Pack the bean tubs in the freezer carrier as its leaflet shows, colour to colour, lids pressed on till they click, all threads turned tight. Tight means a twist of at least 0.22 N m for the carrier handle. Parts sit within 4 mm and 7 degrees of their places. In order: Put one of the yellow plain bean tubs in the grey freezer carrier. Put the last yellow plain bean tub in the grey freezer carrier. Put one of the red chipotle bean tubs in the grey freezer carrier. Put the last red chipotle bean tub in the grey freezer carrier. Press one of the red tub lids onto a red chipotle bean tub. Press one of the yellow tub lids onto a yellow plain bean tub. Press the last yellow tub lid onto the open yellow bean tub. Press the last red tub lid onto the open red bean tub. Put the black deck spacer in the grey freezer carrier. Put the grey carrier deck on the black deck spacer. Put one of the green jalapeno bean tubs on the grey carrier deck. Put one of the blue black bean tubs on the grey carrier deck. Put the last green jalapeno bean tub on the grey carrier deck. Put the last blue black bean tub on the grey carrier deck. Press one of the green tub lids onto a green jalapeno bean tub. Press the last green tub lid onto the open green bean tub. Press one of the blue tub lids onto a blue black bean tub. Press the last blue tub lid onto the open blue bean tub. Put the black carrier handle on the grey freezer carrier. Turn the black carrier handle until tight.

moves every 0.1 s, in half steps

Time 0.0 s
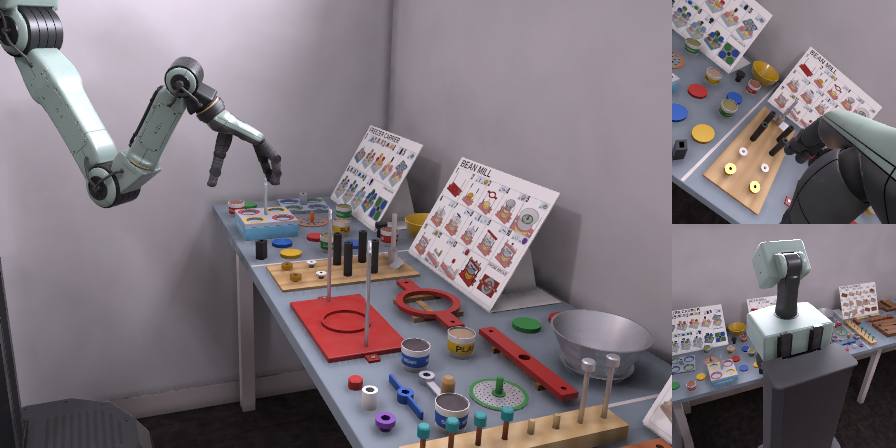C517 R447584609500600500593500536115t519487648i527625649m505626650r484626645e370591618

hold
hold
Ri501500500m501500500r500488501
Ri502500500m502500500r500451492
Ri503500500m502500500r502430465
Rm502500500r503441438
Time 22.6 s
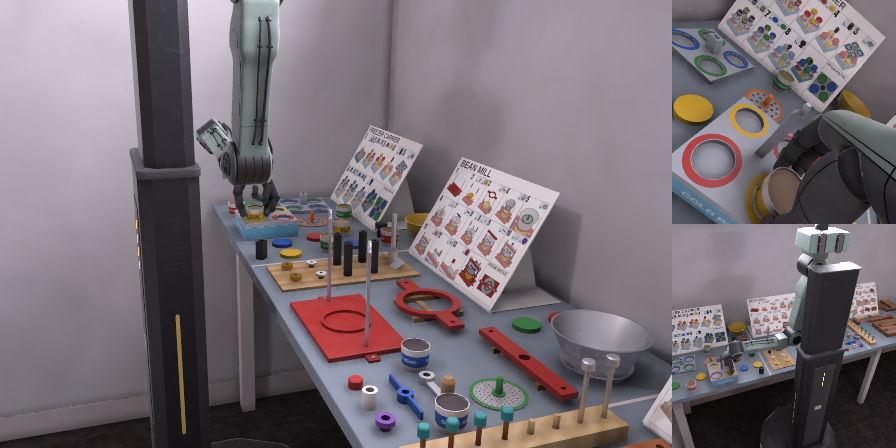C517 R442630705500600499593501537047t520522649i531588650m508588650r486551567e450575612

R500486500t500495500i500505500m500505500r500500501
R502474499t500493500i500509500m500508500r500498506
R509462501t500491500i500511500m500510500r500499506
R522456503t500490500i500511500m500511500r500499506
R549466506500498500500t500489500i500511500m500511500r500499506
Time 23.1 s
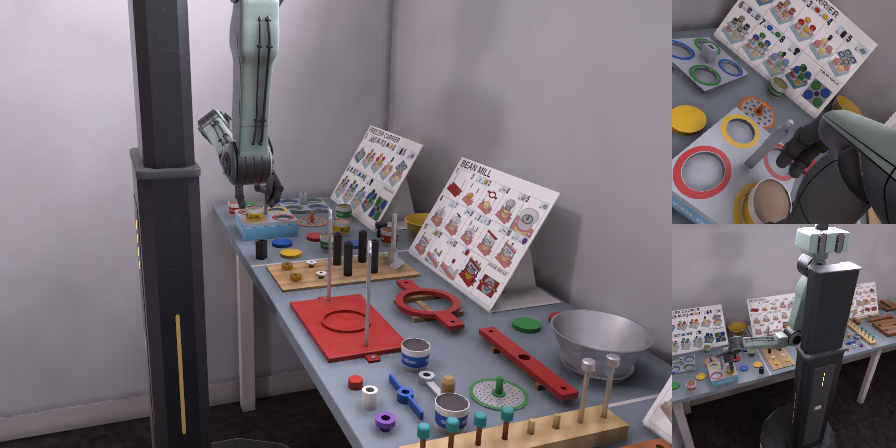C517 R444622705500600500593501537069t520512649i531600650m508600650r486550574e451575612

R575482507500496500500t500490500i500509500m500510500r500499505
R591492510t500494500r500499504
R595494510500498500500
R595498510499496498500
R595500510501496497500
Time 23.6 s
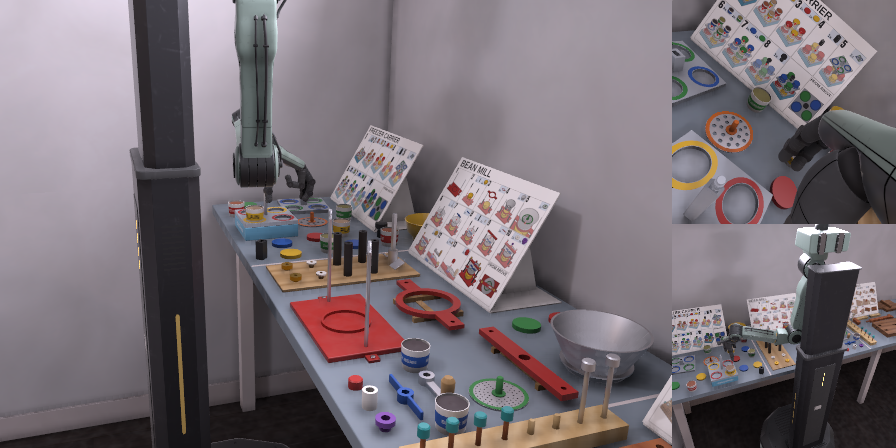C517 R468619708499600498592502540088t520502649i531609650m508610650r487548579e456576609

R595504510501496497500
R595508510
R596510512503498497500
R593512511504496499500
R584516510
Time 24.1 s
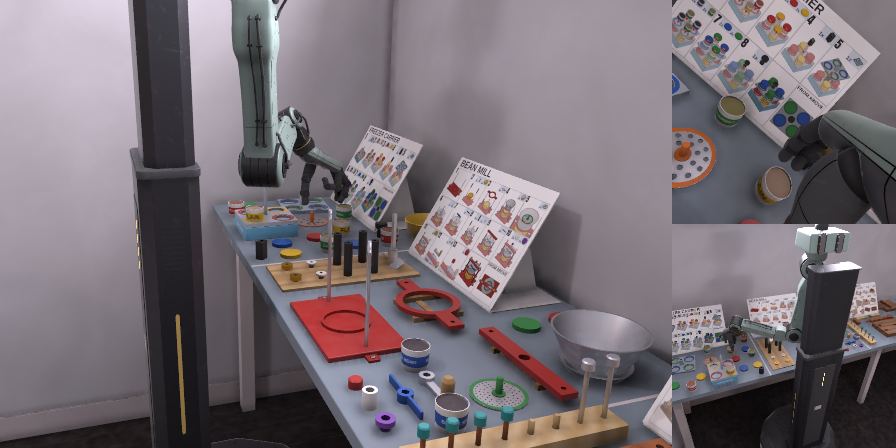C517 R494621711499600499590501543088t520502649i531609650m508610650r487548579e460576609

R571520508501498497500
R547528506
R525534504
R509522501
hold
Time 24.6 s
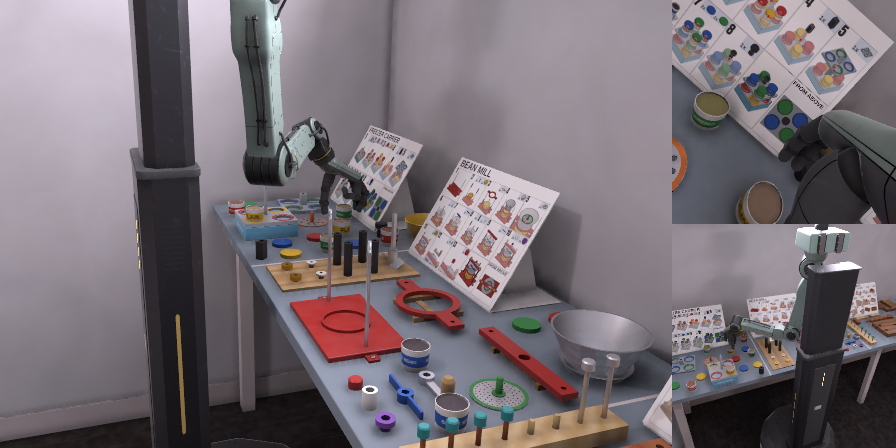C517 R506628712500600499590501544088t520502649i531609650m508610650r487548579e462575611

R500500500
hold
R500504500t500501500i500499500m500498500
R500520500500498500500t500504500i500496500m500495500
R500536500t500508500i500492500m500492500
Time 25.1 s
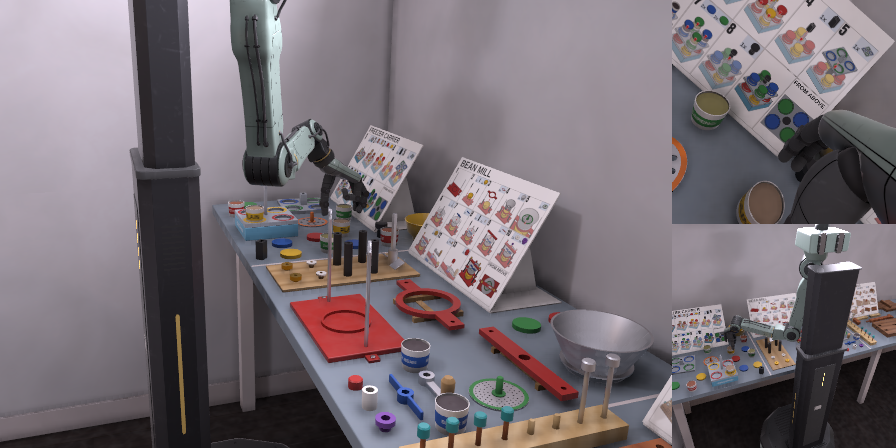C517 R506630712500600500590500544085t520503649i531608650m508608650r487548579e462575611

R500544500t500510500i500490500m500490500
R498542501t500511500i500489500m500489500
R498534501t500510500i500489500m500489500
R500526500t500509500i500489500m500489500
Rt500509500i500489500m500489500
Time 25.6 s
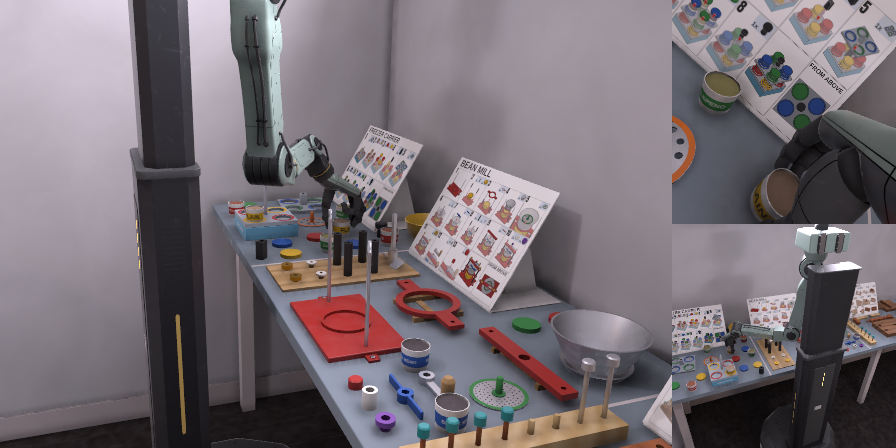C517 R506640712500600500590500545053t520519649i531591650m508591650r487548579e462575611

R502504499t500509500i500489500m500489500
R500500500t499500500i500494500m500498500
Rt500502499i499499499m500499499
Rt501509498i499498499m500498498r500500497
R500498500t501515498i499496499m500495498r500500496
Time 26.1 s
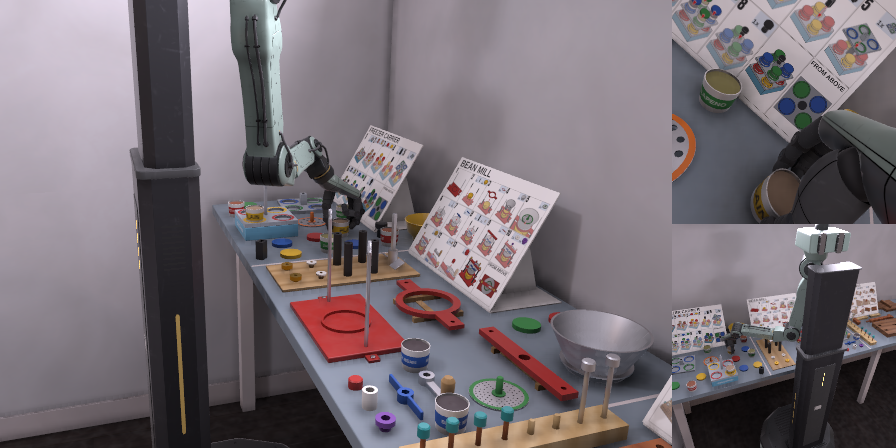C517 R506641712500600500590500544045t520521649i531585650m508586650r487548579e462575611

R500484500t501513498i499494499
R500468500t501513498i499492498m500492498r500500497
R497454503r500500497
R489444510r500500497
R475438526r500501497
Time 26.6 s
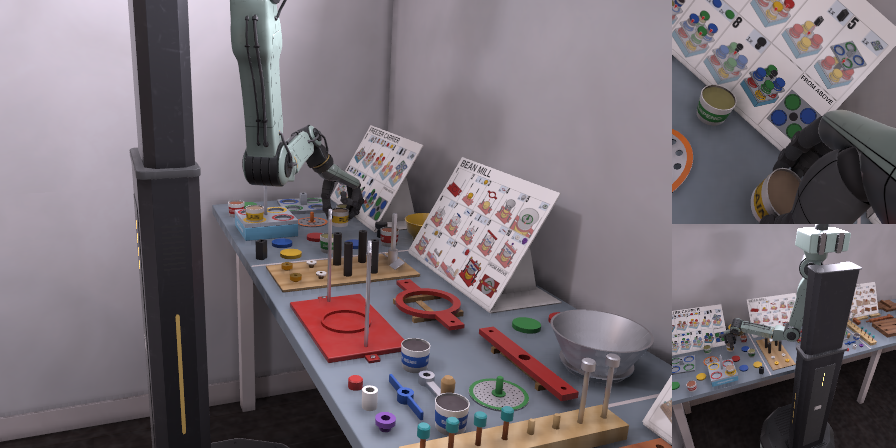C517 R505631713500600500590500545043t520522649i531584650m508585650r487548573e462575611

R461438540r500501497
R446448551
R436464559r500501497
R427474556
R420478550
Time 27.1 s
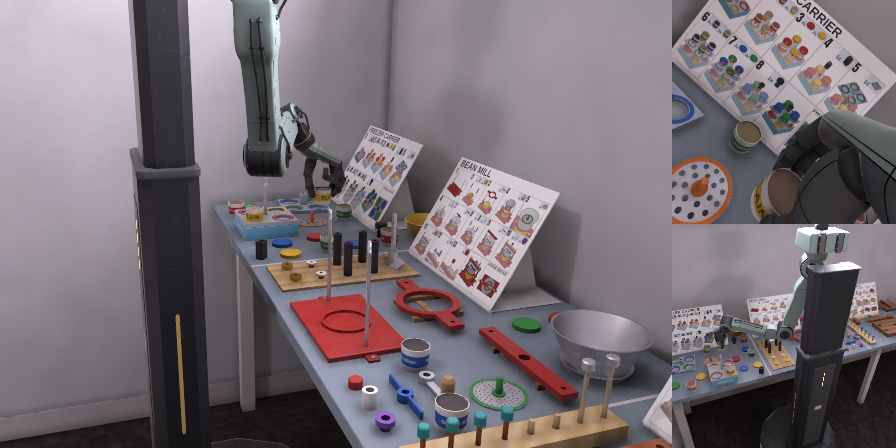C517 R489619727500600500590500544043t520522649i531584650m508585650r486550569e459572624

R415486535r500502499
R409494525
R407502513
R410508503
R422512501
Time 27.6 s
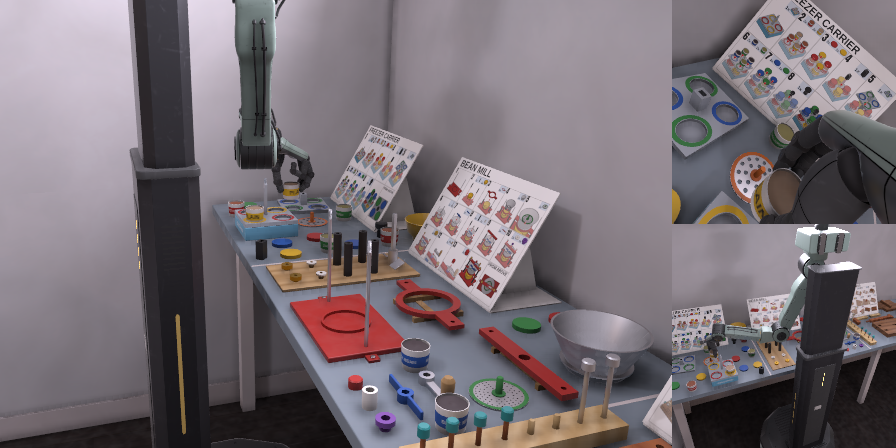C517 R465618733501600500590500544043t520522649i531584650m508585650r486552568e452570631

R438518499
R461526499
R481530500
R494520500
hold
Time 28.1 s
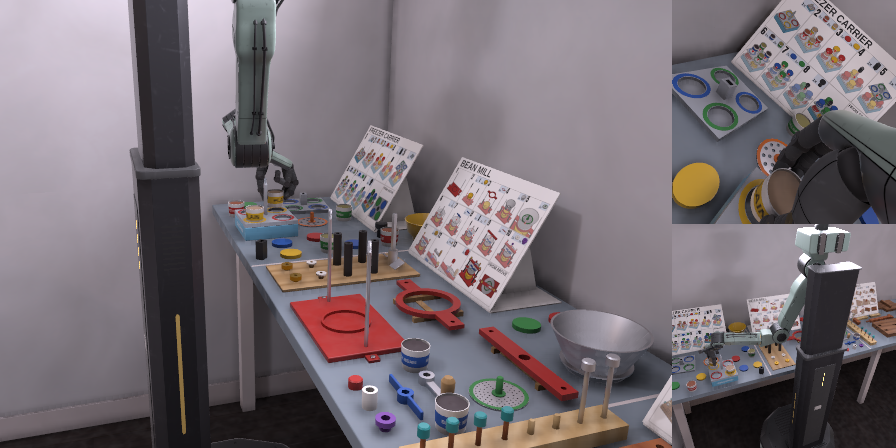C517 R455625733500600500590500544043t520522649i531584650m508585650r486552568e449569632

hold
hold
R502512499
R504524501498500501500
R504526501
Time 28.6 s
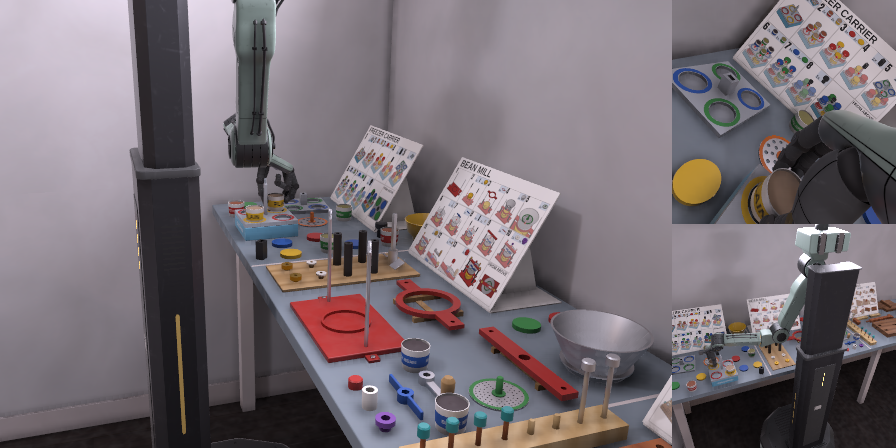C517 R455628733500600499590501544043t520522649i531584650m508585650r486552568e449569632

R501520502
R500510500
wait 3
Rt500507499i500497499m500497499
R500498500t500501500i500500501m500499500
Rt500499500i500501500m500501500
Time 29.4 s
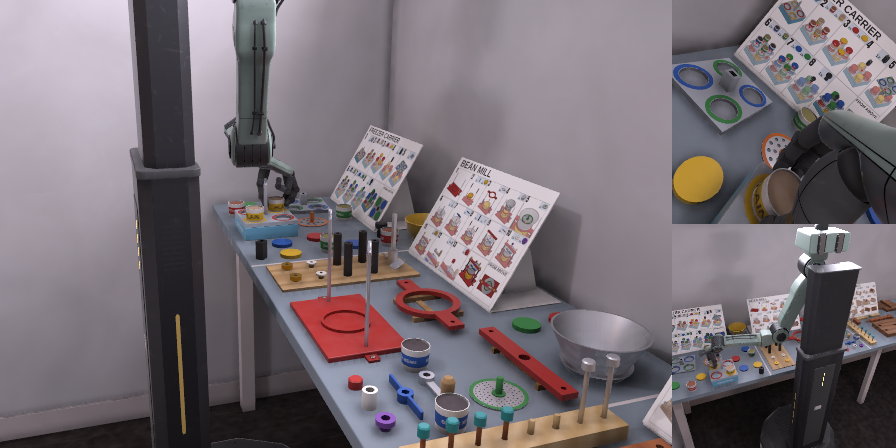C517 R455630733500600499590501544045t520521649i531585650m508585650r486552568e449569632

hold
Rt500499500i500501500m500501500
R500496500t500499500i500501500m500501500
R500486500t500495500i500505500m500506500r500500501
R498476501t500493500i500510500m500510500r500498505
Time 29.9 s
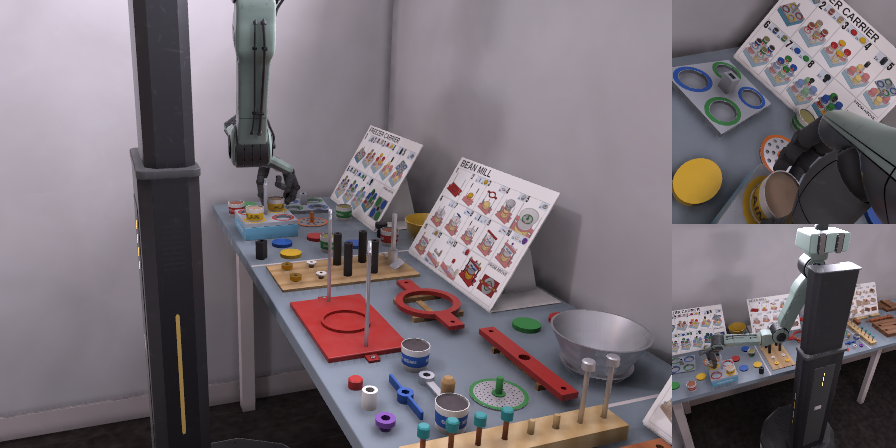C517 R455628733500600499590501544053t520517649i531589650m508590650r486552568e449569632

R486472509500492500500t500491500i500513500m500512500r500499506
R473474520500484500500t500490500i500513500m500512500r500499506
R455488533500478500500t500490500i500512500m500511500r500499506
R441502543500472500500t500491500i500510500m500510500r500498505
R436510547500468500500t500495500r500498504
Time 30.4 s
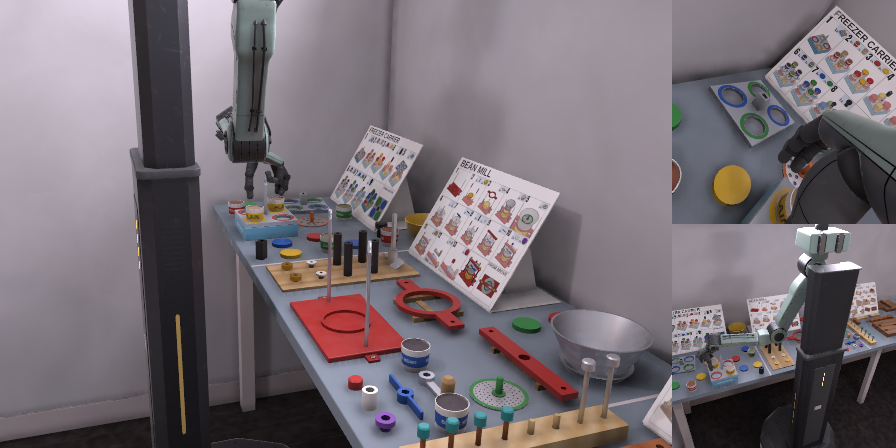C517 R444624741500600499579501561086t519502649i531608650m508608650r487549578e447567636

R434510547501466502500t500499500
R434510547503466501500
R438508546503466501500
R438508546503468501500
R439508543503472501500
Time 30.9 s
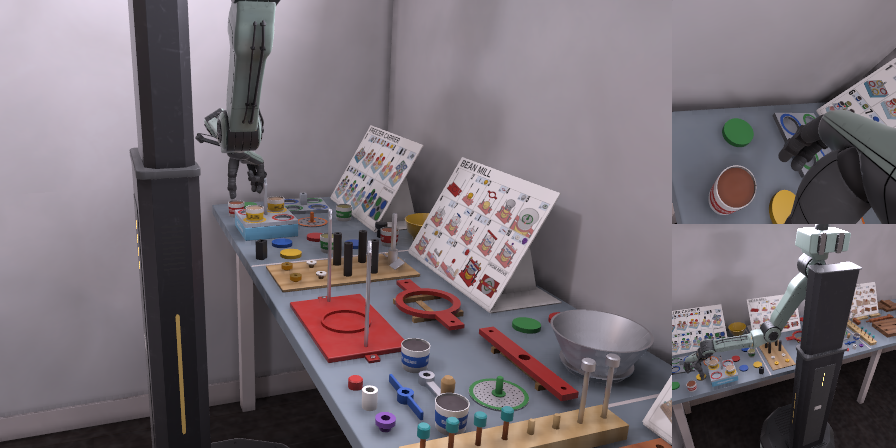C517 R429627753501600499559500581088t519502649i531610650m508610650r487548579e441562645

R450508537503478501500
R462506529501484502500
R478504514501490502500
hold
hold
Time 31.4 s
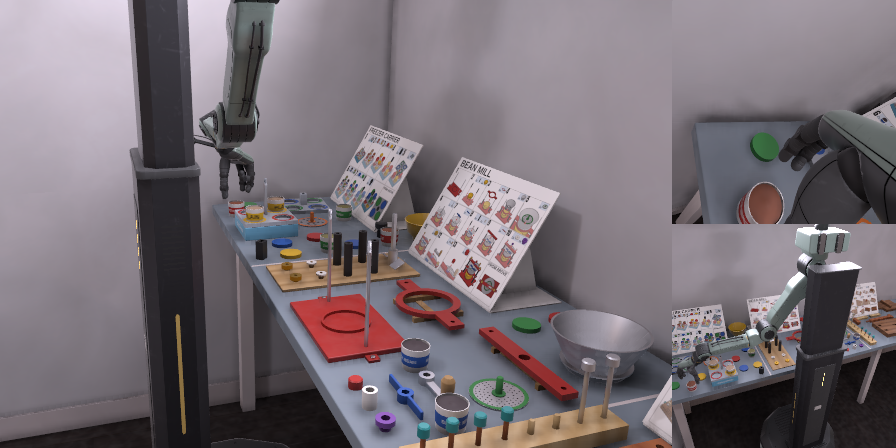C517 R420628759500600499548500588088t519502649i531610650m508610650r487548579e438558650

hold
R502518499t500501500i500499500m500498500
R502538499t500505500i500495500m500495500
R502546499t500508500i500492500m500492500
R500542500t500511500i500490500m500490500
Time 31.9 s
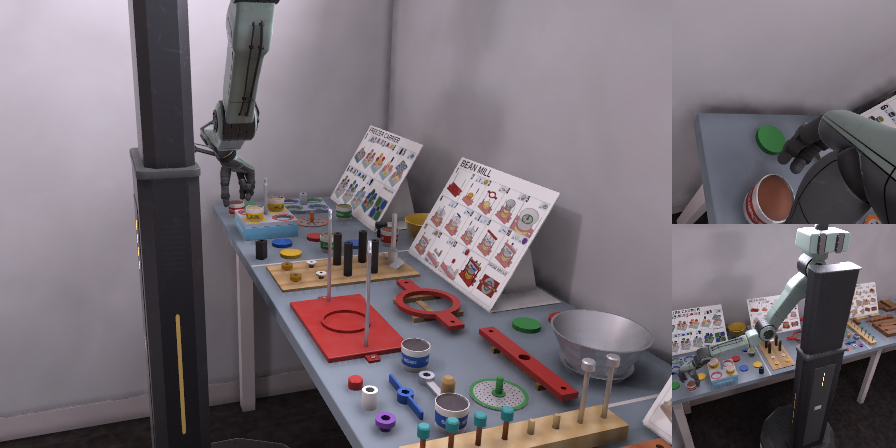C517 R420636759500600499548501588076t519508649i531603650m508603650r487548579e438557652

R500534500t500511500i500490500m500489500
R500524500t500510500i500489500m500489500
Rt500510500i500489500m500489500
Rt500509500i500489500m500489500
R500500500t500509500i500489500m500489500
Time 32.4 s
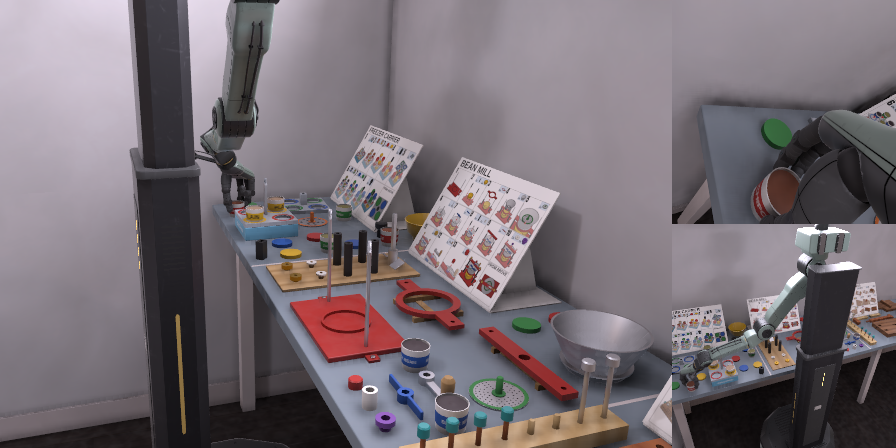C517 R420640759500600500548500588046t520522649i531587650m508587650r487548579e437555654

Rt500497500i500494500m500500499
Rt500503499i499499499m500498499
R499498498t501510498i499498499m500497498r500501497
R499484498t501515498i499497499m500494499r500500496
R501464497i499495499m500494498
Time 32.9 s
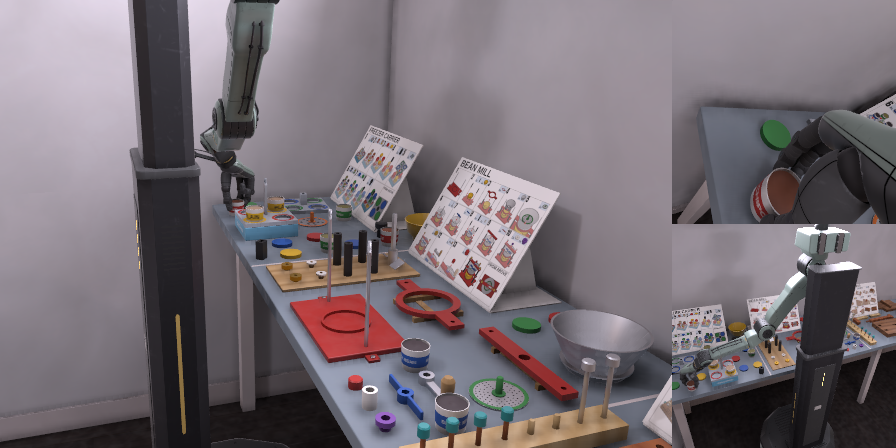C517 R420638759500600500548500588044t520523649i531586650m508586650r487549576e437556653

R507446489t501514498i499493499m499492498r500500497
R511436477r500500497
R517444460r500500497
R524456444t500513498r500501497
R529468434r500501497
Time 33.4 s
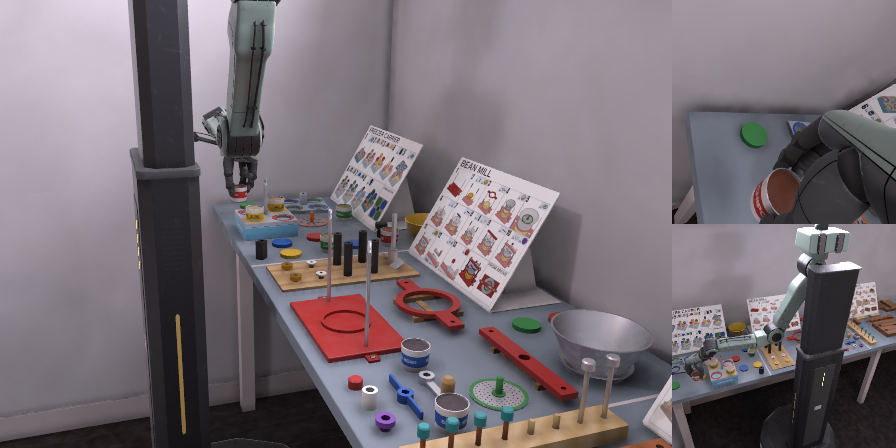C517 R425624749500600500548500588044t520523649i530585650m508586650r487549572e442564640

R535476419
R540484411r500501497
R537494414
R530506430
R522518454r500502499
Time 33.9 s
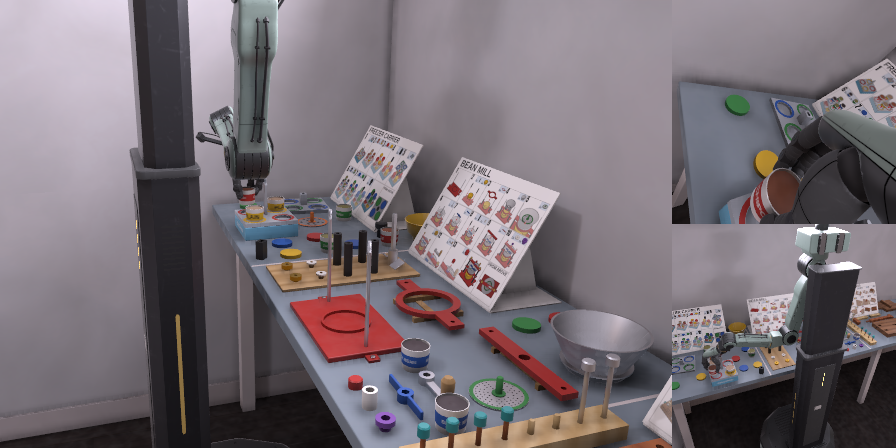C517 R433621729500600501548500588044t520523649i530585650m508586650r487550568e450574619

R514520474
R505512490
R501504497
hold
hold
R500512500
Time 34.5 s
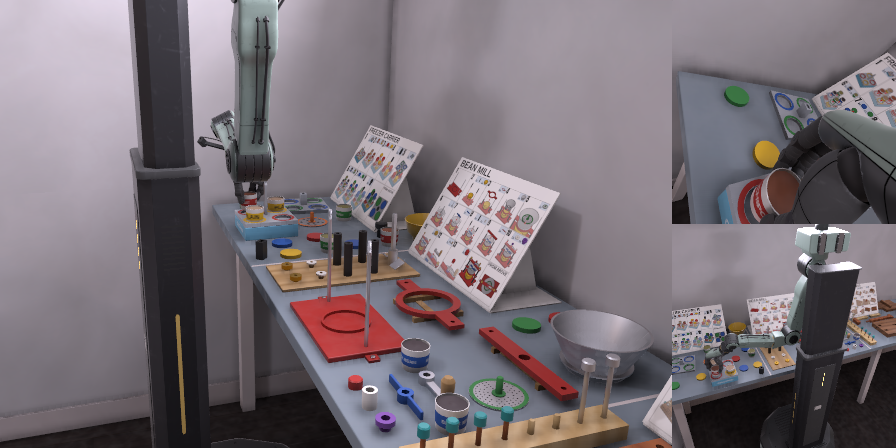C517 R435624725500600500548500588044t520523649i530585650m508586650r486552567e451574615

R503526501
R503526501
R500520500
R500510500502500499500
Rt499513498
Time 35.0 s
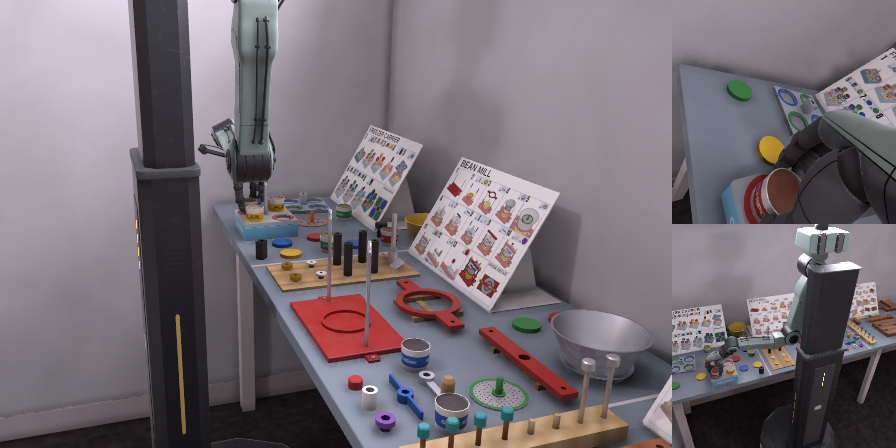C517 R435630726500600500548500588043t520523649i530585650m508585650r486552568e451574615

R499502498
hold
Rt499510499i500495499m500494499
Rt500503500i500498500m500498500
R502500499t501500500i500501500m500501500
Rt501500500
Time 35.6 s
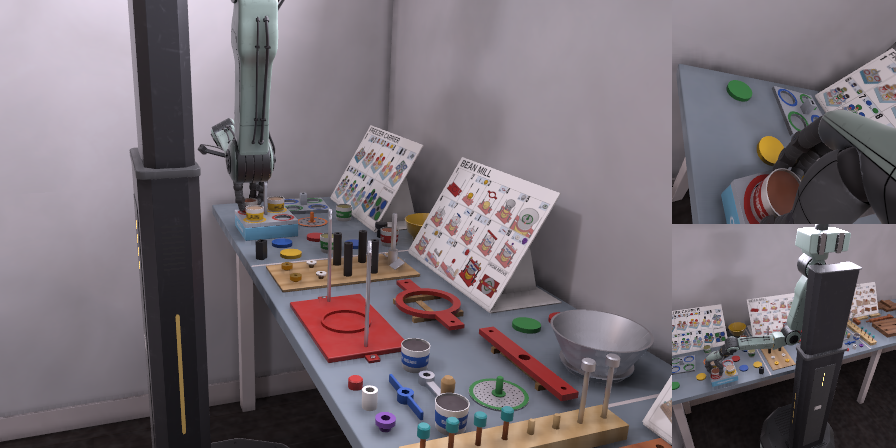C517 R435629726500600500548500588046t519521649i531586650m508587650r486552568e451574615

Rt500499500i500501500m500501500
R500500500i500501500m500501500
R500498500t500497500i500503500m500503500
R500484500t500494500i500508500m500507500r500498503
R500468500500502500500t500492500i500511500m500510500r500497507
R504450499500508500500t500491500i500512500m500511500r500497508
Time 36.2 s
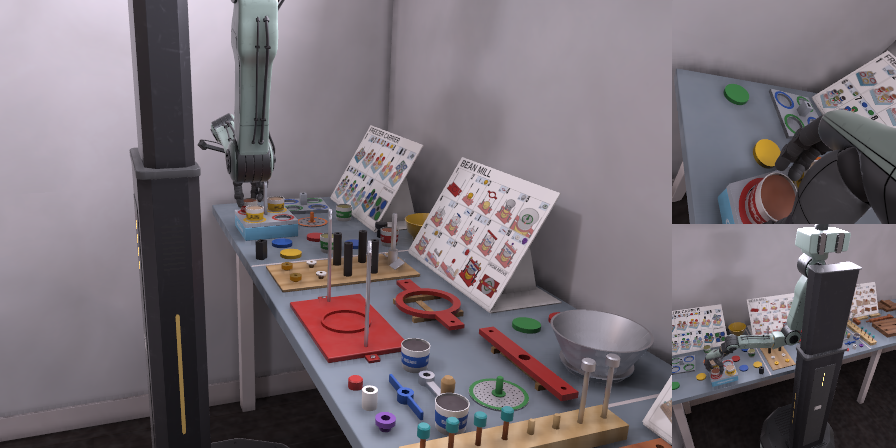C517 R435625725500600500549500587063t519514649i531596650m508596650r487549572e451574615

R510434498500516500500t500490500i500511500m500511500r500498507
R527422499500522500500t500489500i500510500m500511500r500499505
R547420496497528499500i500508500m500509500
R572432493497532499500t500497500r500500502
R590446491500532500500
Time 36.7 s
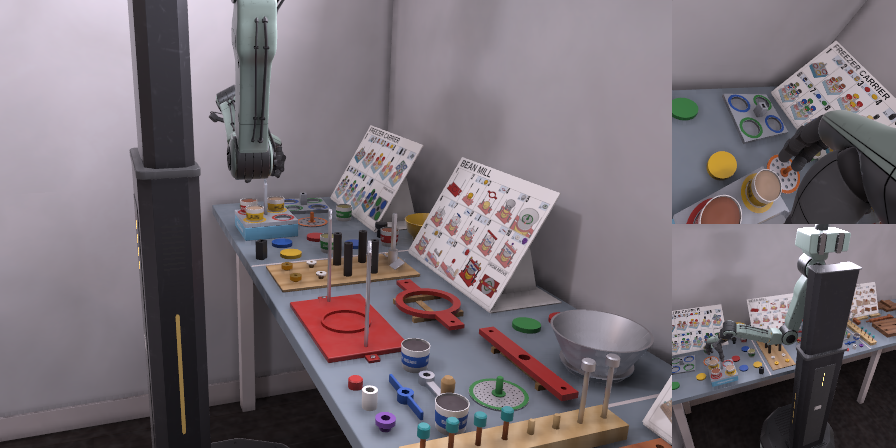C517 R448605724500600501569499573088t519502649i531609650m508610650r487548579e451574619

R600462489500534500500
R604470488497536499500
R606474487497538499500
R605478485499538498500
R606486481499538498500
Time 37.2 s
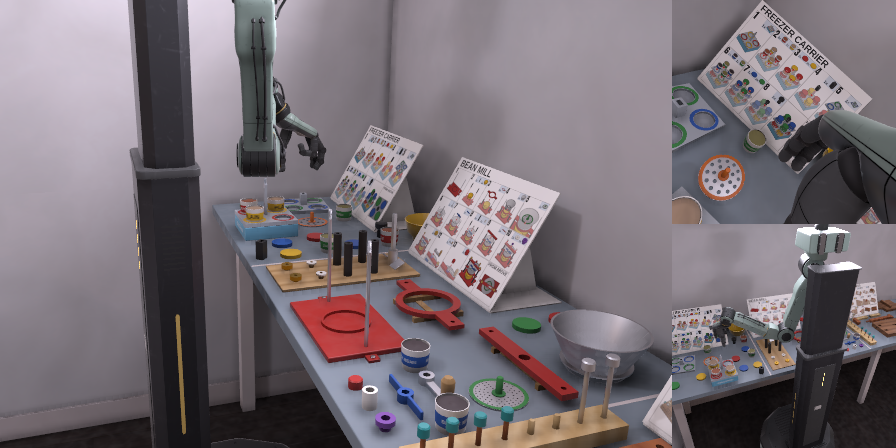C517 R476598720499600500589500545088t519503649i531610650m508610650r487548579e456573622

R604492475499538498500
R602498470499538498500
R601502468499538498500
R598510465499538498500
R596516461499538498500
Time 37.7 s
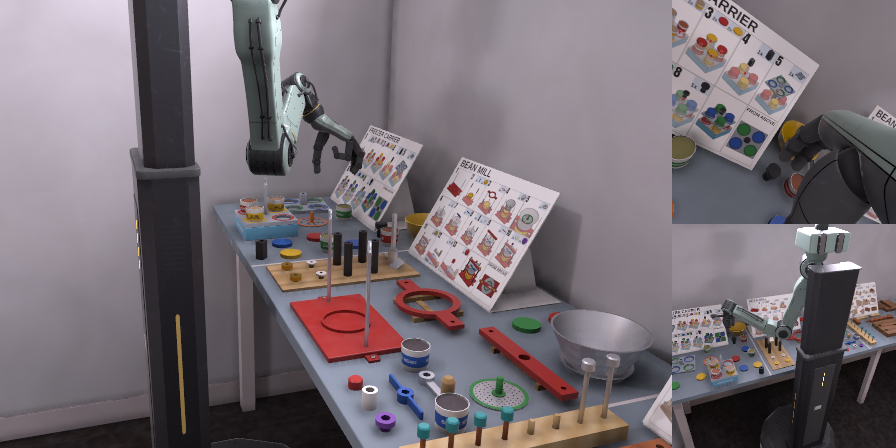C517 R503599711499600500599501511088t519503649i531610650m508610650r487548579e462572624

R596522454499538498500
R593526451499538498500
R592530450499538498500
R590534450499536498500
R585546452499534498500
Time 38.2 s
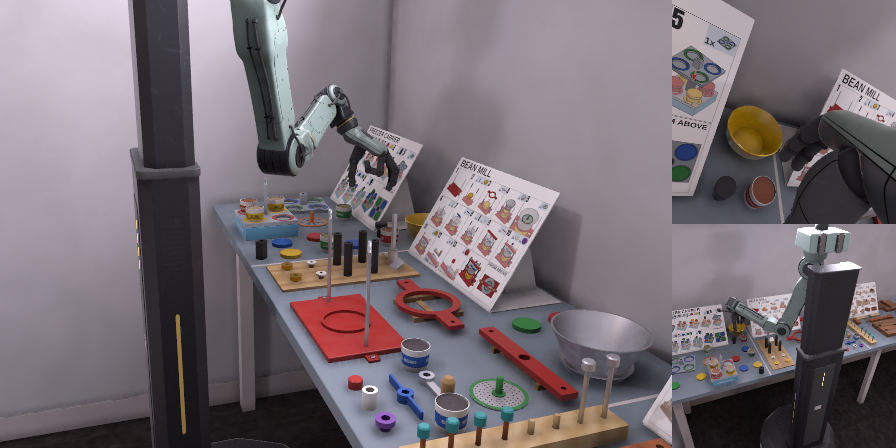C517 R529607698499600500597501476088t519503649i531610650m508610650r487548579e468572624

R574558458499534498500
R557570469499530498500
R539576477499526498500
R521568488499520498500
R507554495501514497500
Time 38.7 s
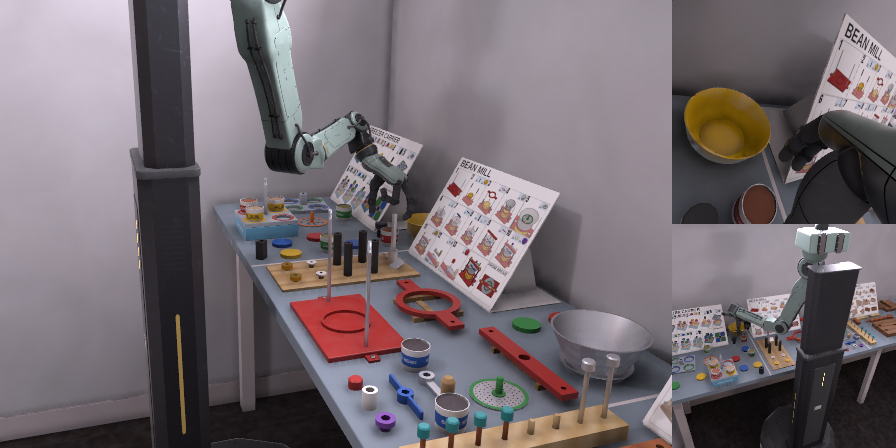C517 R540626692499600500589501454088t519503649i531610650m508610650r487548579e473571625

R501532497
R499510498499502498500
hold
hold
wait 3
R499500503
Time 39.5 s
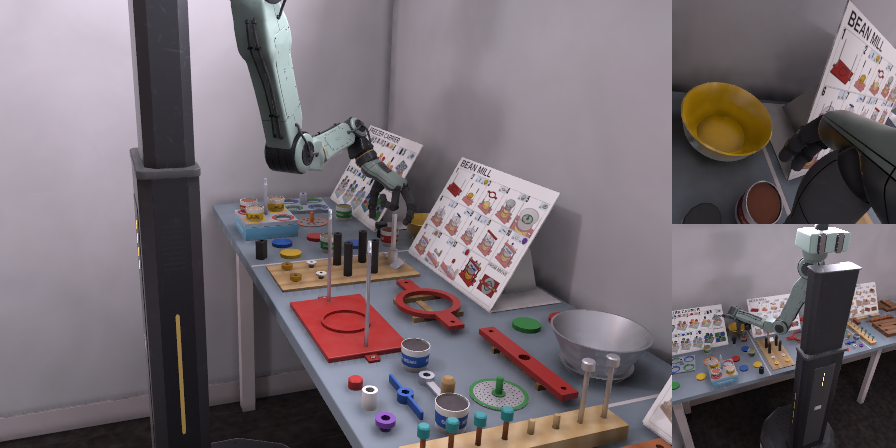C517 R540628692500600500588500452088t519503649i531610650m508610650r487548579e473571625

hold
hold
R500500500
hold
R502510499t500502500i500499500m500497500
R502528499t500505500i500495500m500493500
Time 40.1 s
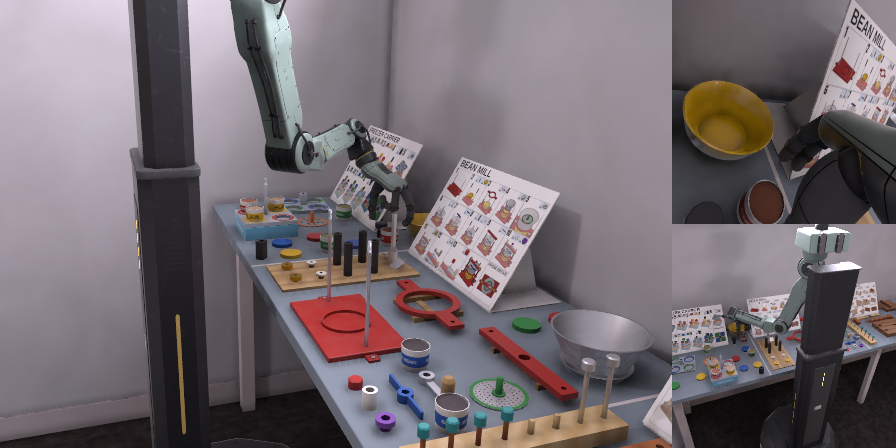C517 R540630692500600500588500452086t519504649i531609650m508608650r487548579e473571626

R502540499t500509500i500492500m500490500
R500544500t500510500i500490500m500489500
R500538500t500510500i500490500m500490500
R500530500t500509500i500490500m500490500
R500518500t500509500i500490500m501489500
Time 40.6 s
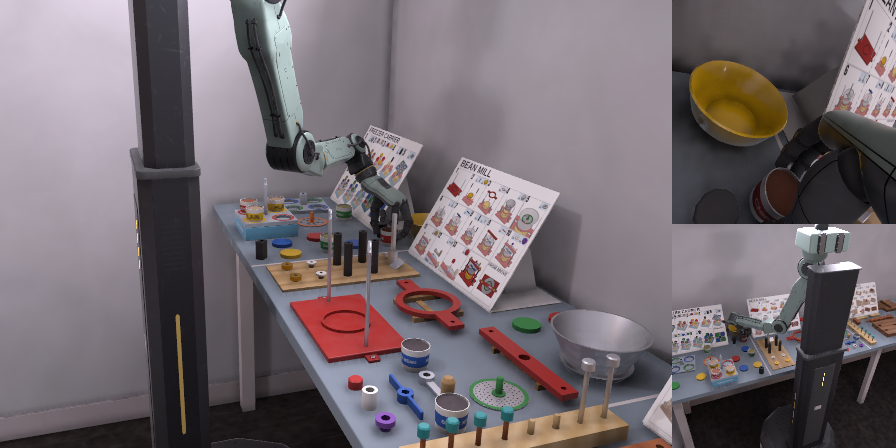C517 R540640692500600499588500452055t519518649i531594651m508592650r487548579e474570627

R500508500t500509500i500490500m501489500
Rt500509500i500489500m500494500
Rt500498499i500493499m500499499
Rt500502499i500498499m500497499
Rt501508498i499497498m500495498r500501498
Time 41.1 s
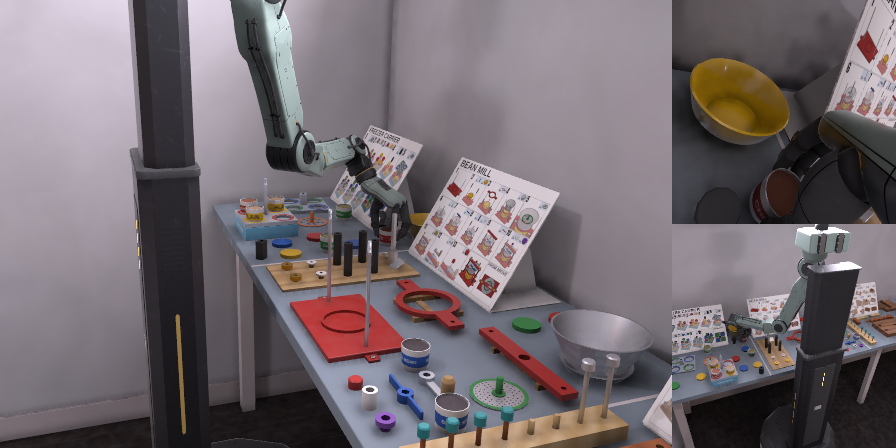C517 R540641692500600500588500452046t519520649i531584650m508585650r487548579e474570627

R500490500500498500500t501515498i499496499m500493498r500500496
R500472500500496500500t501515498i499494499
R490458502500490500500r500500497
R470450506500482500500m499493498r500500497
R447458513500472500500r500500497
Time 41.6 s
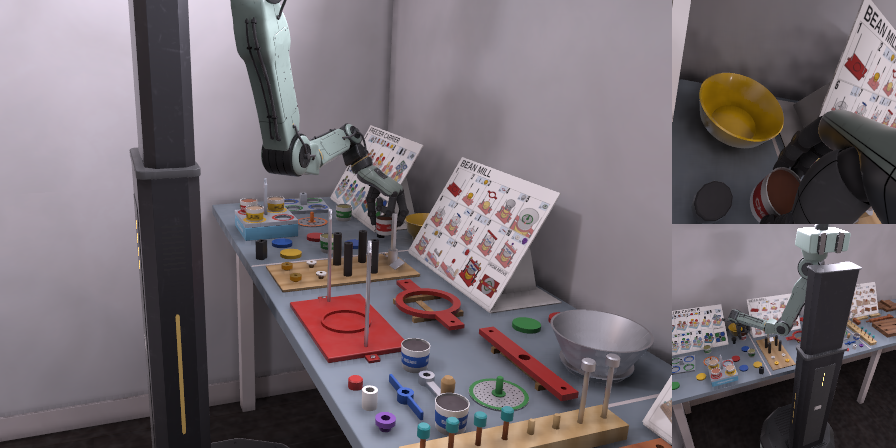C517 R536631693500600500592500462043t519522649i531585650m508585650r487548574e471572623

R428474518500466500500r500501497
R418488519500464500500r500501497
R418492521501462502500
R421494522501462502500m500493498r500501497
R425494521501462502500
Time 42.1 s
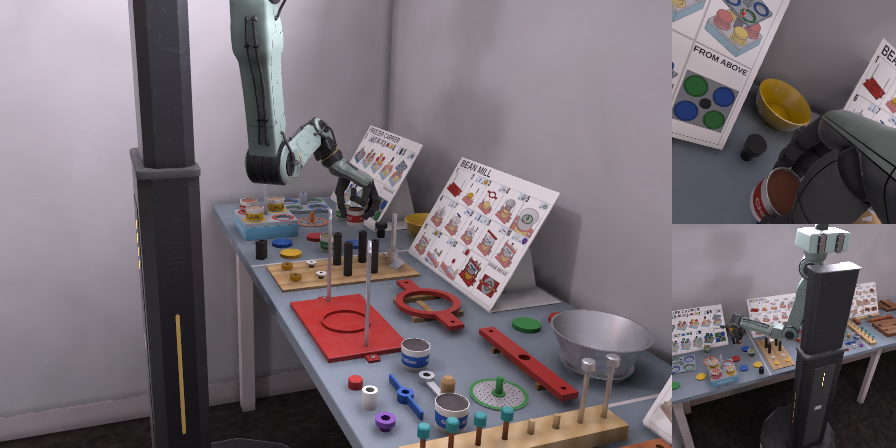C517 R514628699501600500600499496043t519522649i531585650m508585650r487550569e463575613

R426494518501462502500
R426494518501462502500r500502498
R424494519501462502500
R425492521501462502500
R425492521500464500500
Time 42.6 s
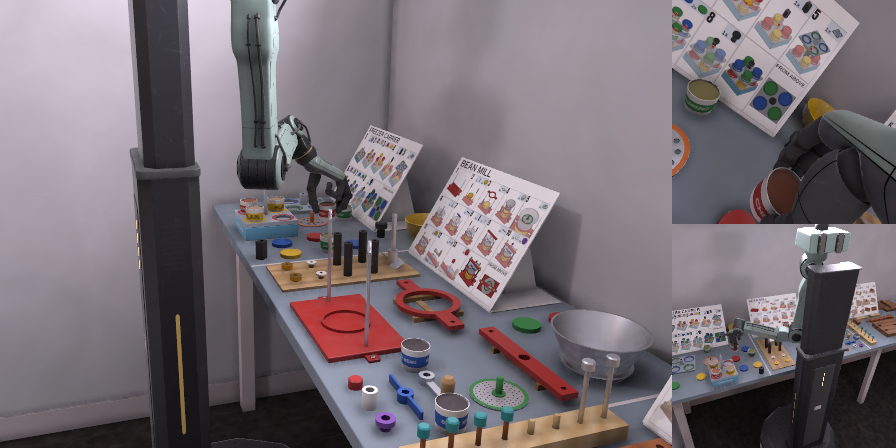C517 R494626704501600500595499532043t519522649i531585650m508585650r487552567e459576605

R425492521501464502500
R422492520501462502500
R420494520501462502500
R418492521501464502500
R420492520501466502500
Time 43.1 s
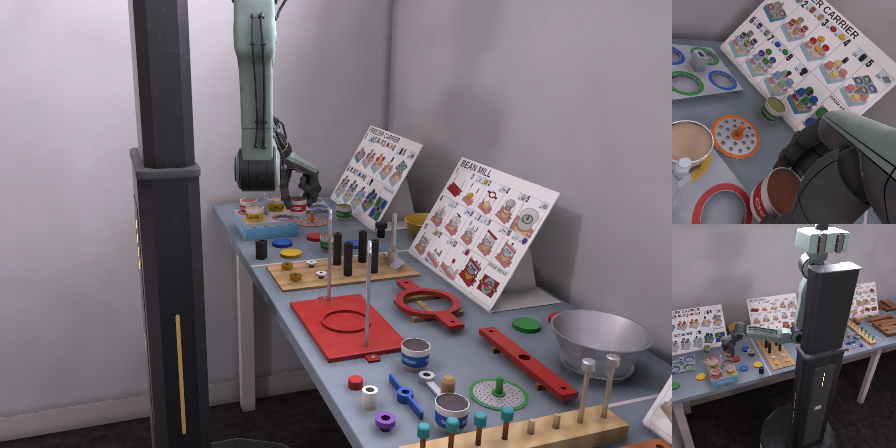C517 R472624710501600500578499563043t519522649i531585650m508585650r487552567e457577602

R432496518499472503500
R452504515499480503500
R472506510501488502500
R488504502
hold
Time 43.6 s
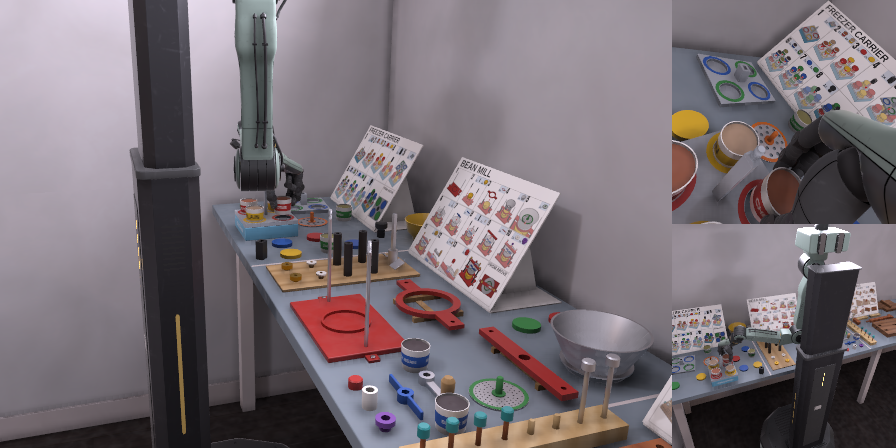C517 R462624712500600500569500572043t519522649i531585650m508585650r487552567e457576603

hold
hold
R503512501498500501500
R503524501497500499500t499513498
R500526500
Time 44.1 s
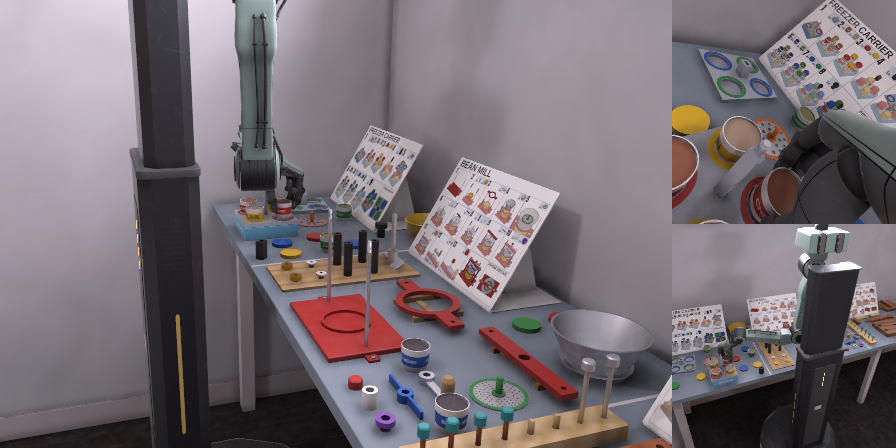C517 R462628712500600499569501572043t519522648i531585650m508585650r487552567e457576603

R499520498
R500510500
hold
R502500499
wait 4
R499500498
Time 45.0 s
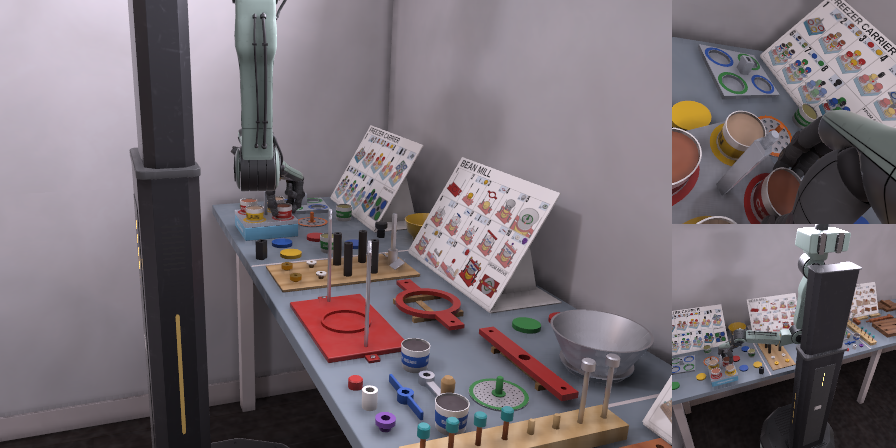C517 R462630712501600499569500572043t518522648i531585650m508585650r487552567e457576603

hold
Rt502513498m500492498
hold
hold
Rt500507499i500497500m500496499
R500498500t499500500i500499500m500501500
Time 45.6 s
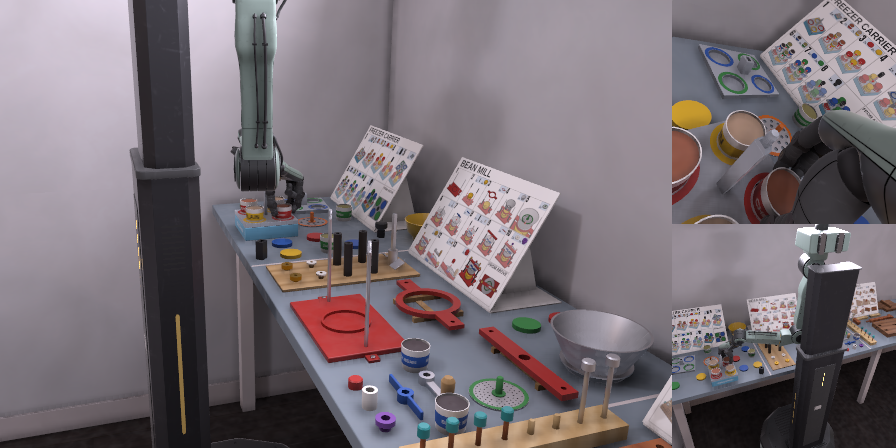C517 R462630712501600499569500572044t519522649i531585650m508585650r487552567e457576603

Ri500501500
Rt499500500m500501500
Rt500499500i500501500m500501500
R500496500i500501500m500501500
R500484500t500495500i500506500m500505500r500500501
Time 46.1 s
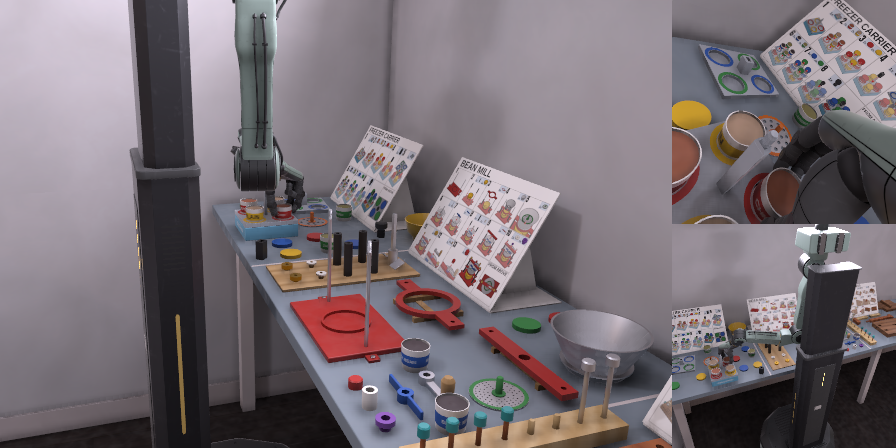C517 R462629712501600499569500572048t519520649i531587650m508587650r487552567e457576603

R500468500t500493500i500510500m500510500r500498505
R502448499500502500500t501491500i500512500m500512500r500498506
R504432499500504500500t501490500i500511500m500512500r500499506
R506416498500504500500t501494500r500499506
R511404494498506501500t500498500r500499506
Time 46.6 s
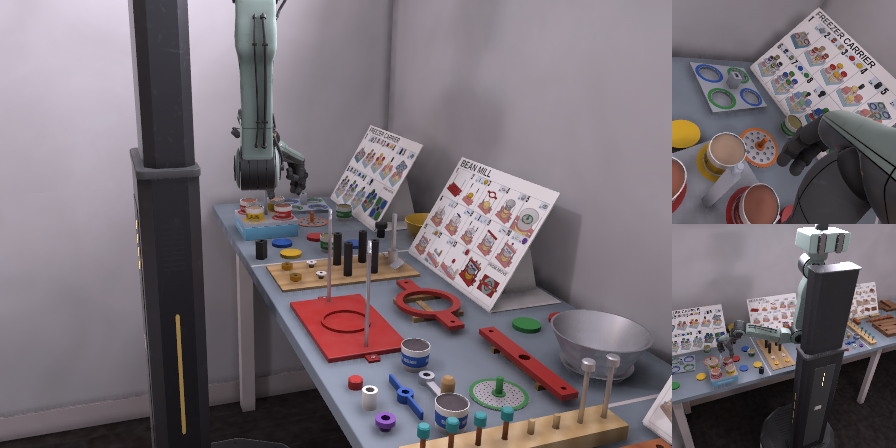C517 R463614712500600500571500571075t519508649i531602650m508603650r487550575e456576604

R518398491497506499500r500498505
R526396489497506499500i500501500
R536400483498508501500
R546404479500508500500
R556412473499508498500
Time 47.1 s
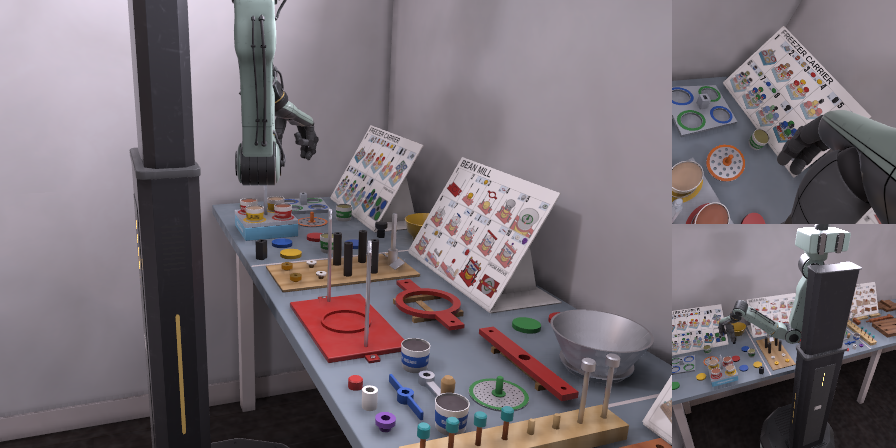C517 R471586708500600500575500566076t519508649i531604650m508604650r487548580e457575612

R566420470497508499500
R576432464498508501500
R584444461498508501500
R591456457497508499500
R594464455499508498500
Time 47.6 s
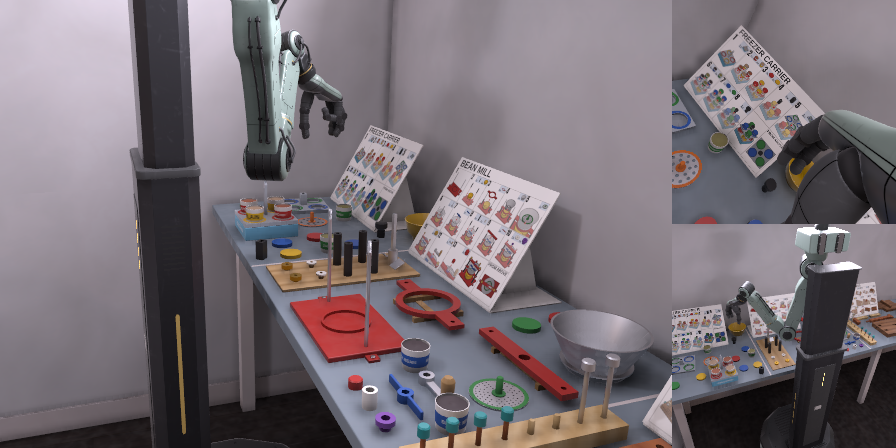C517 R492569698500600499580501560076t519508649i531604650m508604650r487548580e462574618

R596476454499508498500
R598486454499510498500
R598492454499510498500
R598496454499510498500
R597500452499510498500
